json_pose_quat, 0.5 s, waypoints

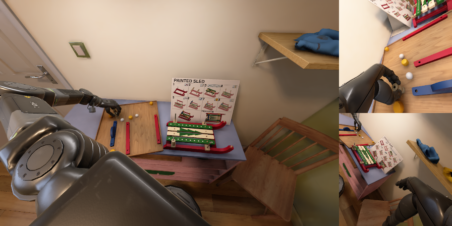R 470 -398 410, 0 0 -100, 57 82 0, 96, tips 15 -12 123, 21 106 124, 4 106 125, -13 107 122, -28 104 102. L 272 656 49, -1 0 -100, -91 41 1, 13, tips 15 -31 124, 24 -57 125, 6 -62 126, -10 -40 63, -21 -39 56. Base. Head 34 49. Camera 56 45 658, 54 37 -75, 57 -82 0
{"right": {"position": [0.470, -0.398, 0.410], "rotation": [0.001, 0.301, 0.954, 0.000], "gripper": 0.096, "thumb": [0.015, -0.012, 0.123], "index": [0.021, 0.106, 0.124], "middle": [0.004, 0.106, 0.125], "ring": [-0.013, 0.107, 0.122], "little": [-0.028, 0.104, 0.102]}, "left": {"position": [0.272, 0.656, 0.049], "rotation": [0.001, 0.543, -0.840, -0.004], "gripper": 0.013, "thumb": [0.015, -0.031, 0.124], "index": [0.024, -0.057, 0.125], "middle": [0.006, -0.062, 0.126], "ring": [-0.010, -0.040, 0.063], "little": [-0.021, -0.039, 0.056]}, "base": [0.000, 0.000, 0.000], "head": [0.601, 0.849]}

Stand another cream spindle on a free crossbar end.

{"right": {"position": [0.470, -0.398, 0.411], "rotation": [0.000, 0.301, 0.954, 0.001]}, "left": {"position": [0.279, 0.621, 0.082], "rotation": [0.002, 0.532, -0.847, -0.003], "gripper": 0.000, "thumb": [0.016, -0.040, 0.122], "index": [0.023, -0.053, 0.124], "middle": [0.006, -0.056, 0.124], "ring": [-0.010, -0.040, 0.059], "little": [-0.021, -0.041, 0.052]}, "head": [0.599, 0.849]}
